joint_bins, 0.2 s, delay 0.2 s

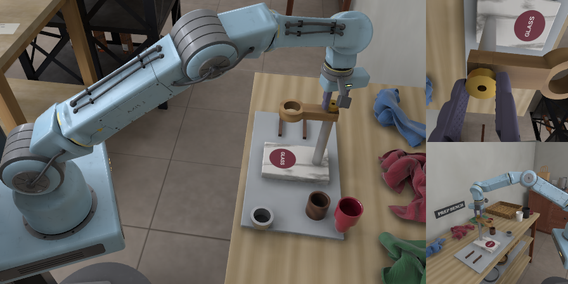R joints 8 53 20 56 -42 88 -100, 724 -1 259, 0 0 -100, -99 12 0, 29. Torso joints 584. Base. Camera 243 -598 890, 21 65 -73, 95 -31 -1

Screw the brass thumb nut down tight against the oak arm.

124 129 120 124 134 132 163 67 128 128 128 128
